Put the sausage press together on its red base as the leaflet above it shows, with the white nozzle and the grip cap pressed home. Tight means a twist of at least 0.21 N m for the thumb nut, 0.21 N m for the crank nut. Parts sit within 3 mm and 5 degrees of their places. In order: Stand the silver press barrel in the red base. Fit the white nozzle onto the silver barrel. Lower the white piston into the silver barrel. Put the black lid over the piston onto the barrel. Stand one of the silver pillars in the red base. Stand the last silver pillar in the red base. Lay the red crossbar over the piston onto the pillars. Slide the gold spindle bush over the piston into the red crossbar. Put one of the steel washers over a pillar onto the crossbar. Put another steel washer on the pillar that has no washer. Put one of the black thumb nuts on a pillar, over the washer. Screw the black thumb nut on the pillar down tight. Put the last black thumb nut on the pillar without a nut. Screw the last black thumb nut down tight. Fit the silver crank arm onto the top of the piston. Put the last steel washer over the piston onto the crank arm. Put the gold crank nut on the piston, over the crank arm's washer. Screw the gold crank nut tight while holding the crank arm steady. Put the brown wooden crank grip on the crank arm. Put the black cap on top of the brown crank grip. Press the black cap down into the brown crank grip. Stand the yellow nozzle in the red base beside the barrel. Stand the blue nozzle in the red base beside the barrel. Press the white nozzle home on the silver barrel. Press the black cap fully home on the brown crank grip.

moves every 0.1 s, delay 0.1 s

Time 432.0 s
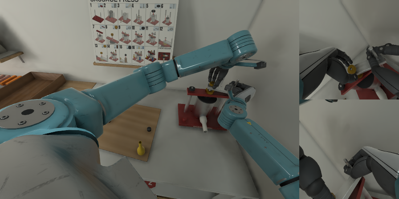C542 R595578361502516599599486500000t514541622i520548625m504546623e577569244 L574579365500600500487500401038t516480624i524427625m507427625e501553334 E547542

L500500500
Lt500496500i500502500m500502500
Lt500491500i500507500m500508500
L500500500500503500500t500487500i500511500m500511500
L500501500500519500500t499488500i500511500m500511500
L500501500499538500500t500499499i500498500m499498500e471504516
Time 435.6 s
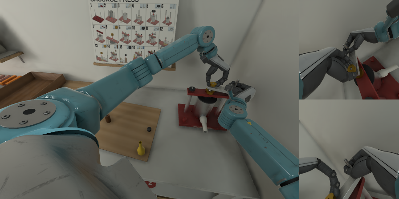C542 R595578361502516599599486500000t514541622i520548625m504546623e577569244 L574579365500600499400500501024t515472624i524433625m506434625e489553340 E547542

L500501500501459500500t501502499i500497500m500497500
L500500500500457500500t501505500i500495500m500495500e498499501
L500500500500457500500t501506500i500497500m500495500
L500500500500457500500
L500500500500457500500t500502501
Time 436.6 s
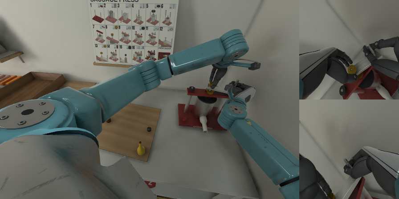C542 R595578361502516599599486500000t514541622i520548625m504546623e577569244 L574579365500600499467499406038t515479625i524427625m507427625e496553336 E547542

L500501499500500500500t500496500i500502501m500502501
L500501499500502500500t500490500i500507501m500507501
L500501500500517500500t500487499i500511500m500511500
L500500500500533500500t500489500i500513500m500513500
L499500501500541500500t500498499i500501499m500500499
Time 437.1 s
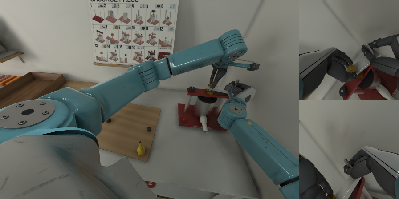C542 R595578361502516599599486500000t514541622i520548625m504546623e577569244 L574579365500600500458499409025t516473625i524432626m507433626e494554337 E547542

L499500501500543499500t500492497i499501499m500501498
L500501500500543499500t500486495i499502498m499503497
L500500500500543499500t499487496i499504498
L500499501500544500500t499487497i499507498m500506498
L501499501500541500500t499491498i500505499m500505499
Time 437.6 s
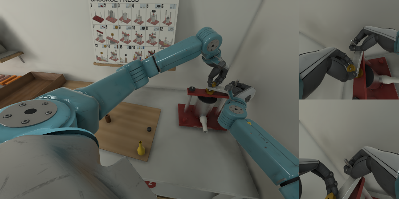C542 R595578361502516599599486500000t514541622i520548625m504546623e578569244 L574579365500600500410500456022t517471624i524434625m506433625e486555341 E547542

L501499501500527499500t500497499i500502500m500502499
L501499500500508499500t500501500i500499500m500499500
L501499500500485500500i500498500m500498500e492500503
L500499500500466500500t500501500i500497500m500497500
L500500500500458500500t500502500i500497500m500497500
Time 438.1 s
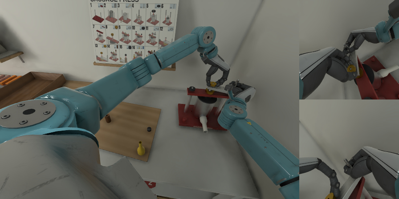C542 R595578361502516599599486500000t514541622i520548625m504546623e577569244 L574579365500600500400500493025t517473624i524433625m506433625e487553340 E547542

L500501500500456500500t500506500i500494500m500494500
L501500500500456500500t499506500m500496500
L501499500500456499500i500497500
L501500500500456499500
L501500499500458500500t499496500i500503500m500503500
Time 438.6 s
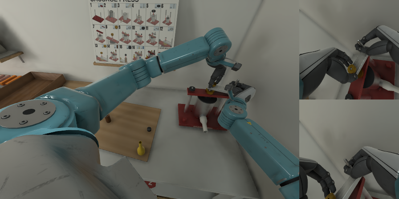C542 R595578361502516599599486500000t514541622i520548625m504546623e577569244 L574579365500600500435500424037t516478624i524427625m506427625e489554340 E547542

L500500499500473500500t499490500i500508500m500508500
L500500500500492500500t499487500i500512500m500512500
L499500501500516500500t500489500i500512500m500512500
L500500500500534500500t500498499i499500499m500499499e476501512
L500501500500542500500t501492497i499500498m500499498
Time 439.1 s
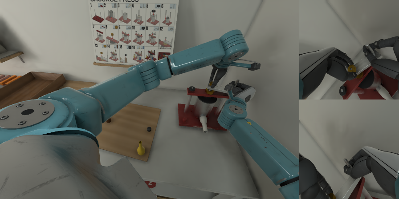C542 R595578361502516599599486500000t514541622i520548625m504546623e577569244 L574579365500600500461500408023t515472625i525435626m506435626e495553337 E547542

L500501500499544500500t501487495i498502498m500501497
L500500500499545500500t500488496m500503498
L500500500500545500500t500488497i499507499m500506499
L501500500500545499500t499489497
L501499500500542499500t499492498i500505499m500505499
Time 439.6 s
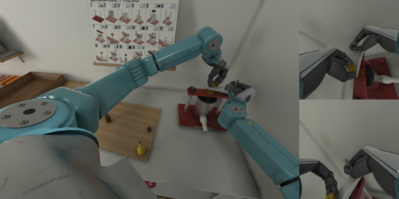C542 R595578361502516599599486500000t514541622i520548625m504546623e578569244 L574579365499600500407499463022t516470624i523433625m506433625e485554341 E547542

L501499500500527499500t500497499i500501499m500501499
L500500500500508500500t500500499i500498500m500499500
L500500500500484500500t500501500i500497500m500498500
L500500500500466501500t500501500i500497500m500497500
L500500500500458500500t500502500i500497500m500497500
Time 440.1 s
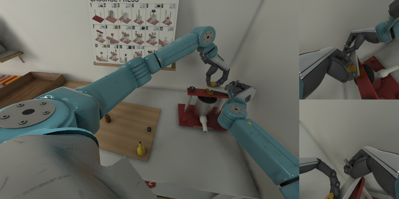C542 R595578361502516599599486500000t514541622i520548625m504546623e577569244 L574579365500600500400500492025t516473624i524432625m506433625e487553340 E547542

L500500500500456500500t500505500i500495500m500495500
L500500500500456500500t499507500i500497500
L501500500500456500500t499505500i500498500e517495494
L501500500500456500500
L501499500500459500500
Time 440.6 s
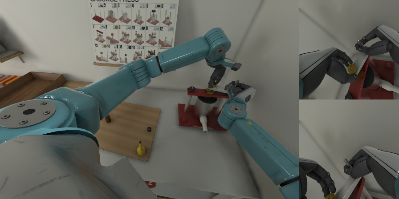C542 R595578361502516599599486500000t514541622i520548625m504546623e577569244 L574579365500600499435499424037t516479624i524427625m506427625e489553340 E547542

L500500499500473500500
hold
hold
hold
L501500500500500500500t500497500i500502500m500502500
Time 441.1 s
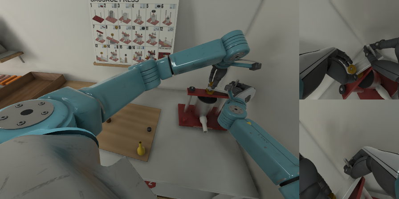C542 R595578361502516599599486500000t514541622i520548625m504546623e577569244 L574579365500600500470500405037t515480624i524427625m506427625e496552336 E547542

L500500500500502500500t500491500i500507500m500508500
L500501500500517500500t500488500i500511500m500511500
L500501500500533500500t500489500i500511500m500512500
L500500501500541500500t500501500i500499500m500499500
L500500500500543500500t500496498i499500499m500498499e479501509
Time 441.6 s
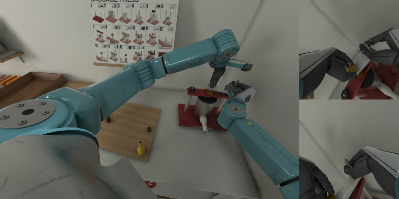C542 R595578361502516599599486500000t514541622i520548625m504546623e577569244 L574579365500600500442500419022t516473625i524435626m506436626e492553338 E547542

L500500499500543500500t500490497i499502498m500500498
L500500500500542499500t500489497i499505498m500504498
L500500501500542499500t500489497i499506499m500507498
L500499501500540500500t499492498i500504499m500505498
L501499501500526500500t499498500i500501500m500501500
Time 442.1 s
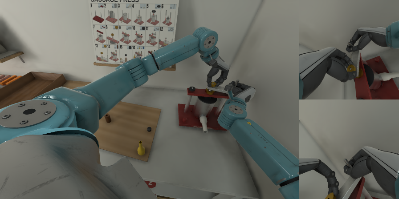C542 R595578361502516599599486500000t514541622i520548625m504546623e577570244 L574580365500600500402500483021t518471624i523435625m506435625e485554341 E547542

L501500500500507500500t498501500i500499500m500498500
L500500500500481500500t498501500i500498500m500497500
L499501501500460501500t498501499i500497500m500497500
L500500500500449501500t499502500i500496500m500497500
L501500500500446500500t499505500i500494500m500495500e509497497
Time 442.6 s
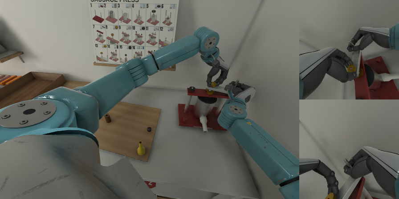C542 R595578361502516599599486500000t514541622i520548625m504546623e577570244 L574580365499600500408499461026t517473624i524432625m506432625e485554341 E547542

L501500500500445500500t499505500i500494500
L500500500500447500500t498498500i500501500m501502500
L500500499501464500500t499491500i500509500m500509500
Lt499488500i500511500m500511500
L500500501500512500500i500511500m500510500
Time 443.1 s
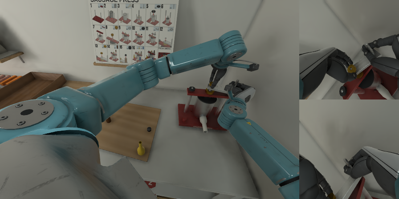C542 R595578362502516599599486500000t514541622i520548625m504546623e577569244 L574580365500600500466500406025t515473624i524432625m506433625e495552337 E547542

L500501500499532500500t500498499i500499500m500500499
L500501500499541500500t500492497i499499499m500501498
L500501500500543500500t499487495i499501498m500503497e478501509
L500500501500543499500
L500500501500543499500t497488497i499505499m500506498
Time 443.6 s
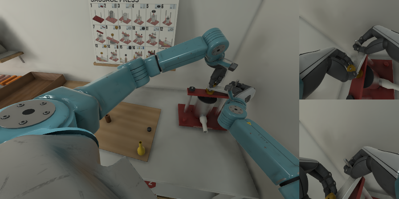C542 R595578361502516599599486500000t514541622i520548625m504546623e577570244 L574580365499600500418499442022t518471624i524433625m506434625e487553341 E547542

L500500501500543499500i499506499
L501499500499542500500t497491498i499505499m500505499
L501499499499528500500t500497499i500503499m500501500
Rt503511496i499487494 Lt501501500i500501500m500498501
Rt503513495i499485494 L500500499501487500500t501501500i500499500m500496500
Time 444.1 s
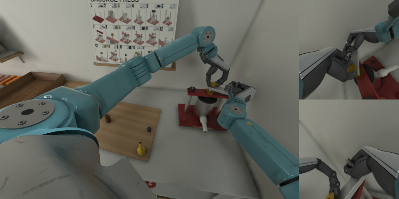C542 R595578361502516599599486500000t514542622i520548625m504547623e577570244 L574580365500600499400500501022t518471624i524432625m506436625e488552340 E547542

L500500500501467500500t501502500i500499500m500496500
Rt503514495i495489495m500497499 L500500500500458500500t501502500i500498500m500496500
L501500500500460500500t501504500i500496500m500495500
L501500500500476500500t500504500i500498500
Rt503508497i497494497m501498499
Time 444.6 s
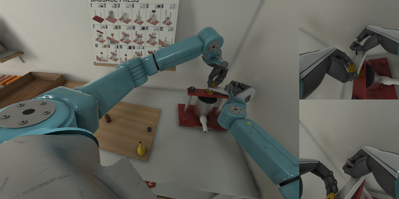C542 R595578362502516599599486500000t514542623i524544624m504547624e577569244 L574580365500600500415500447031t519475624i524429625m506429625e485553341 E547542

Rt501500500i497500500m500501501 L500500500500499500500t499502500
Rt501498500i498501500m500502501 Lt498502500i500499500m500499500
Rt500498500 Lt497502500
L500500500500499500500
L499500500500497500500i500499500
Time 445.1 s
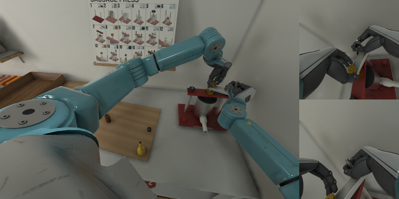C542 R595578361502516599599486500000t513538623i522545624m504548625e577569244 L574580365500600500417500445036t516479624i524428625m506427625e485553341 E547542

L499500499500488500500
Ri500505501 L499501499500473500500
L501500499500461500500
L501500500500456500500
Rt501501500i501503501 L500500500501464500500
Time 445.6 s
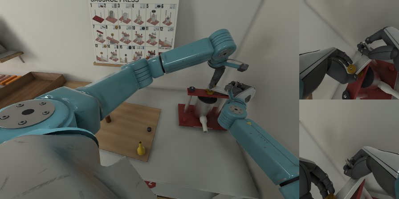C542 R595578361502516599599486500000t513538623i521546624m504549625e577569244 L574580365500600499448500415037t516479624i524427625m506427625e490553339 E547542

L500500500501481500500
Ri501499500m500499500
hold
Ri500503501m500500499 L500500500500500500500
Rt502501500
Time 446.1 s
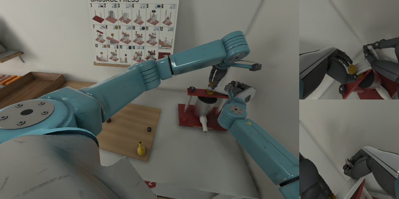C542 R595578361502516599599486500000t513538623i522546624m504548625e577569244 L574580365500600500471500404037t516479624i524427625m506427625e496552336 E547542

Rm500501500
Rt501500500m500501500
Rt501496501i500507501m500507501
Rt500490501i501514501m500514501
Rt501489501i500519501m500516501
Ri500512499
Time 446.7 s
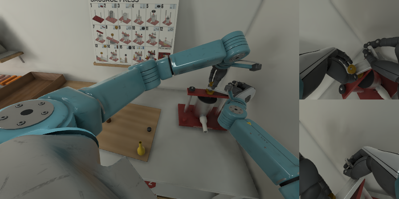C542 R595578361502516599599486500000t514537624i522552626m504552625e577569244 L574580365500600500471500404037t516479624i524427625m506427625e496552336 E547542

Ri499505499
hold
Ri499500500
R499500498500501500500
R498500495499503500500
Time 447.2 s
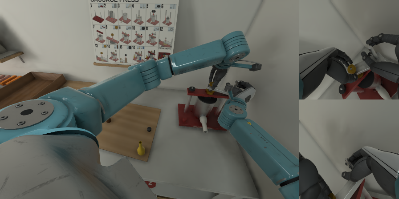C542 R595578361502516599599486500024t515527624i521566625m504566626e577569244 L574580365500600500471500404037t516479624i524427625m506427625e496552336 E547542

R497500491498504500500
R495499489497506500500e504501497
R494500488498507500500e503498499
R494500488498508500500e501498501
R494500487499509500500e498501501
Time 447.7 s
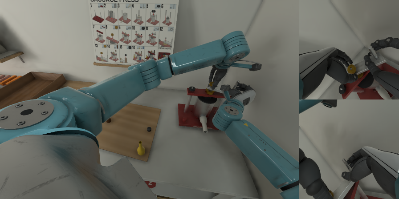C542 R593578356512520597599486491025t515527624i521566625m504566626e579570243 L574580365500600500471500404037t516479624i524427625m506427625e496552336 E547542

R494500488500508500500
R494500489500507500500
R494500490500506500500
R495499492500504500500
hold
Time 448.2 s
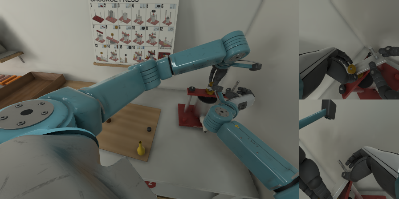C542 R591578350525520595597486478025t515527624i521566625m504566626e577572243 L574579365500600500471500404037t516479624i524427625m506427625e496552336 E547542

hold
hold
Rt500505500i500495500m500494500
hold
Rt500505500i500495500m500494500
Rt500504500i500495500m500494499
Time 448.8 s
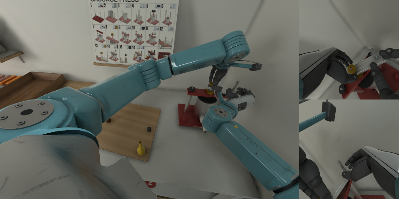C542 R590578349525520595596486477020t515529624i521564625m504564626e577572242 L574579365500600500471500404037t516479624i524427625m506427625e496552336 E547542

Rt500504500i500495500m500494500
Rt500504500i500495500m500494500
Rt500504500i500494500m500495500
Rt500504500i500494500m500495500
Rt500504500i500494500
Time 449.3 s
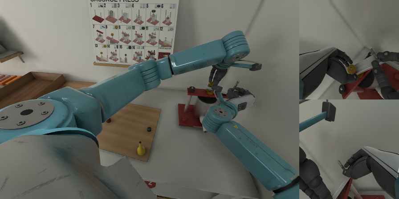C542 R590578349525520595596486477004t515536624i521556626m504554626e577572242 L574579365500600500471500404037t516479624i524427625m506427625e496552336 E547542

Rt500505500
Rt500505500
Rt500502499i500497499m500499499
Rt501506498i500495498m500498499
Rt501507497i499494497m501497498
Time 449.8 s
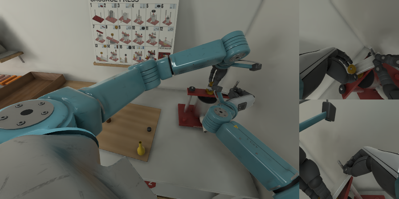C542 R590578349525520595596486477000t515540625i521551626m504551626e577572242 L574579365500600500471500404037t516479624i524427625m506427625e496552336 E547542

Rt500504499i499497499m500499500
R502500501500499500500
R507499504500497500500i500497499
R511499507501496500500
R509499509501495500500i500495498m500497499
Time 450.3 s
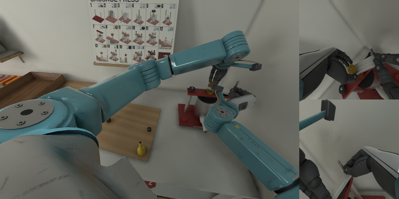C542 R591578349524520595597486478000t515541624i521551626m504549625e578572242 L574579365500600500471500404037t516479624i524427625m506427625e496552336 E547542

R507500509501494500500i500497499m500500499
R505500510501494500500t501509497i499494498m501498499
R505500510502494499500t501506498i499493498m501498500
R504500510502495499500
R503501509501495500500m500497499
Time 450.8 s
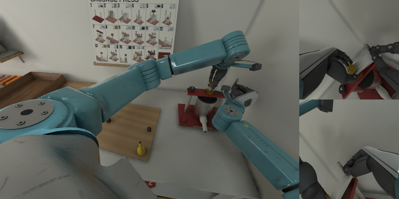C542 R595577354515518597598487488000t515542624i521551626m504549625e579570242 L574579365500600500471500404037t516479624i524427625m506427625e496552336 E547542

R502501509501495500500t501505499i500497499m500500499
R501500506501496500500t501506498
R500500503t501507498
Rt501507497i499496498
Rt502509497i499494498m500498499
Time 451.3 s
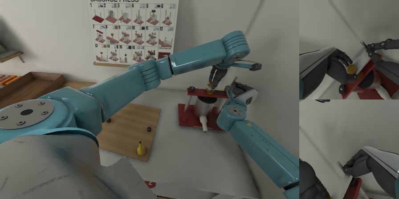C542 R596577358507516598599486495000t514541624i521550625m504549625e579570243 L574579365500600500471500404037t516479624i524427625m506427625e496552336 E547542

Rt502510496i499493497
Rt502513495i499492496m500497498
Rt502514495
R500500501t502514495i499490496m500497498
Rt503514494m500496498
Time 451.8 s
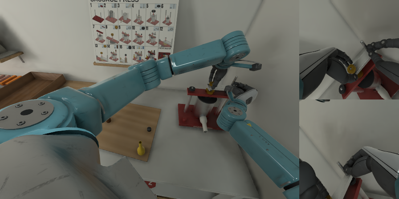C542 R596577359507516598599486495000t514543623i521550625m504549624e579569243 L574579365500600500471500404037t516479624i524427625m506427625e496552336 E547542

R500500501t503515494i498489495
Rt503515494i498488495
Rt503516493i498488494
Rt503513495i499489495 Lt499498500i500502500m501501500
Rt502511496i498491496m501497499 Lt499492500i500508500m501507500
Rt502507498i498494498m501498500 Lt500488500i500512500m500511500
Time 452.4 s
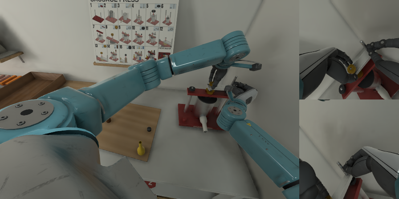C542 R596577359507516598599486495000t514544623i522549625m504549624e579569243 L574579365500600500471500404036t515478624i524428625m506428625e496552336 E547542

Rt502508497i498493497m501498499 L500500500500499500500t500489500i500512500m500511500
Rt502510496m500497498 L500500500500500500500t500500499i500500499m500499500
R500500500t502511496i498491496 L500500500500509500500t501490497i499503498m500502498
Rt502512495 L500500500500519500500t502479492i498507496m499507495
Rt503513495i499490496m500496498 L499500500500524500500t503474490i498511496m499512495e482500509
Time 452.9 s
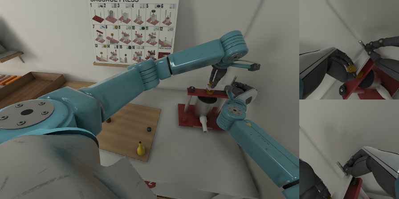C542 R596577359507516598599486495000t514543623i521550625m504549624e579569243 L574579365500600500463500407023t515471624i524435625m507433625e495552337 E547542

Rt503514494i499489495m501496498 L499499500500525500500t502476491
Rt503513495 L500499501500525500500t500476491i498513496m500512495
Rt503510496i498489496m501495498 L501499501500526500500i498514496m500512496
Rt502504499i499493498m500497500 L500499500500526500500t496476491
Rt502503499i499494498m500499499 L500499500499526500500m500510496
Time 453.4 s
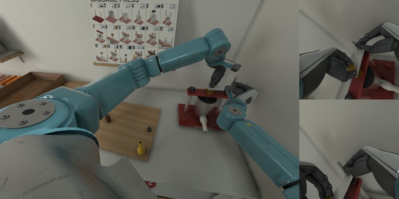C542 R596578359507516598599486495000t514543623i521550626m504549625e579569243 L574580365500600501426500433019t520469623i523435625m506436624e487553340 E547542

Rt502505498i500495498 L500499500500526500500
Rt502506498i500496498 L500499500500525500500
Rt502509497i499495498m500498499 L500500500500526500500t494476491
Rt502510497i499495498 L500499500500526500500
Rt503511496i499494497 L500499500500526500500t491476490
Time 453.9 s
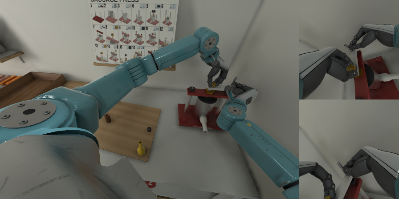C542 R596578359507516598599486495000t513541624i521548625m504549624e579569243 L574580365500600500404500474019t521469624i523435625m505436624e485553341 E547542

Rt503512496 L500500501500525500500
L500500501500517500500t490477491i499510497m501511496
Rm500497499
Rt503512496i499494497 Lt490478491i500505498m500512495
hold
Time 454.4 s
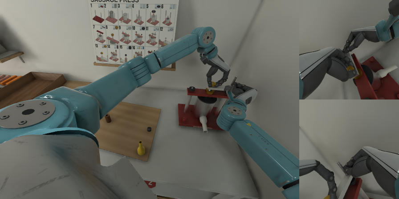C542 R596577359507516598599486495000t513542624i521547625m504548625e579569243 L574580364500600500400500502015t520468623i524441623m506435624e488552341 E547542

Rt503511496 Lt494483494i499504499m500510496
Lt496493498i499501500m500504499
Rt503512495 Lt500501500i500499500m500499500
Rt504514495i499493497m501497498 L500500504500500500500i500499500
Rt504516494i499492496 Lt499501500i500498500m500498500
Rt504519493i499490495m501495497 Lt498501500i500498500m500498500
Rt505522491i499488494 L499500502t496505500i500494500m500495500
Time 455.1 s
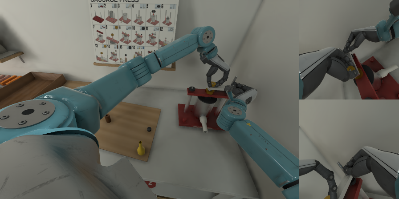C542 R596577359507516598599486495000t513542624i521547624m505548625e579569243 L574579365501600499400501503020t523471624i524438624m506433625e488552340 E547542

Rt505520492i499489495m500495497 Lt494510500i500488501m500492500
Rt504515494i499492496m500496498 Lt492512500i500487501m500494501
Rt505522490i500488494m500494496 Lt495507501
Li500497500
Rt506526487i500483491m501492495 Lt500499500i500501500
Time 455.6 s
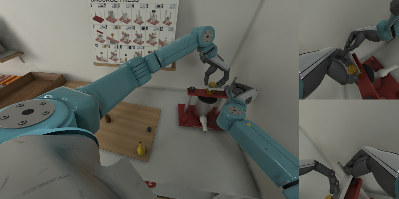C542 R596578359507516598599486495000t512543623i518549625m504549625e579569243 L574579365500600500400500502043t515482624i524424625m506425625e488552340 E547542

Rt507527486i501481490m501491495
Rt506521490i502486493m500493496
Rt504512494i500491496m499494498
Rt502504498i501497499m499499500
Rt502499500i503500501m499501501
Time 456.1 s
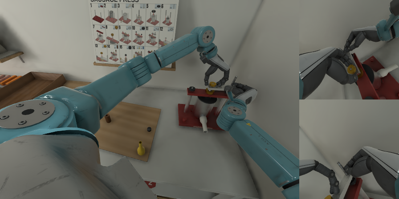C542 R596578359507516598599486495000t512543623i519549625m504549625e579569243 L574579365500600500400500502041t515481624i524425625m506425626e488552340 E547542

Rt502499500i502501500 L500500500500498500500t500499500i500501500m500501499
R500500499 L500500500500484500500t500496500m500503499
R500500498 L500501500500468500500t500499500m500501500
L500501500500460500500t500495500i500502500m500502500e491499504
R500500499 L501500500500458500500t500501500i500501500m500499500
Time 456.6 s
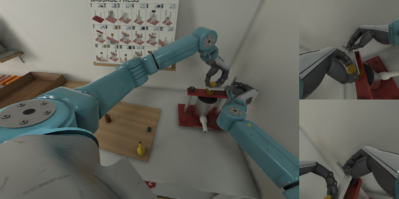C542 R596578358507516598599486495000t514542623i522551625m503550626e579570243 L574580365500600500404500472037t515479624i524426625m506427625e485553341 E547542

Rm501500499 L501499501500457500500
Ri499499500 L501500500500459500500
L500499500500473500500
Rt501501500m500499500 L500499499500489500500
Rm500499500 L500500500
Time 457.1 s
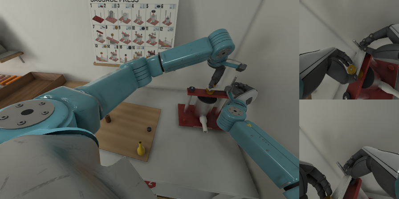C542 R596578358507516598599486495000t514542623i522551625m504551625e579570243 L574579365500600500439500421038t515480624i524427625m506426625e489552340 E547542

Ri500498500
R500500500 L500500500
hold
Rm501499499 Lt500496500i500504500m500504500
Lt500490500i500509500m500510500
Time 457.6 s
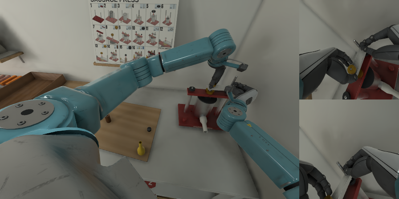C542 R596578358507516598599486495000t514541623i522550626m504550625e579570242 L574580365500600500439500420038t515480624i524427625m506426625e489552340 E547542

Lt500489500i500511500m500511500
Rt501502500m500499500 Lt500489500i500511500m500511500
L500500500500505500500t500498499i500500499m500500499
L500501500500515500500t501487496i499504498m500503498
L500501500500523500500t502476491i498508496m500508495
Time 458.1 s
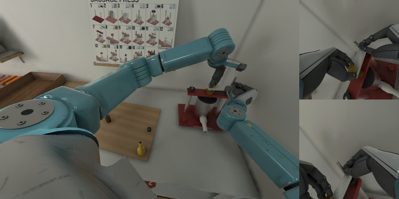C542 R596578358507516598599486495000t514542623i522550626m504550625e579570242 L574579365500600500435500424023t515473625i524435625m506435625e489552340 E547542

L500500500500525499500t502474490i498511496m500511495
L500500500500526499500t501474490i498514496m500514494
L500500500500526500500t500475491m500513495
Ri499498499 L500499500500521500500t498476491
L501499500500512500500t496476491
